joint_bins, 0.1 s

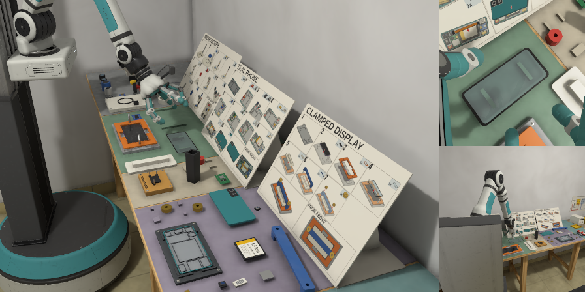R joints 34 30 127 -1 -14 136, 528 -309 122, 51 -34 -79, -86 -28 -44, 99, tips 0 -58 146, 113 -37 129, 34 46 147, -34 46 147, -110 -36 132. Torso joints 680. Base. Camera 463 -1791 747, 14 88 -46, 99 -16 -1

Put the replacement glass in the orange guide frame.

128 135 114 128 151 128 162 128 128 128 128 128 128 128 128 128 128 128 128 128 128 128 128 128 128 128
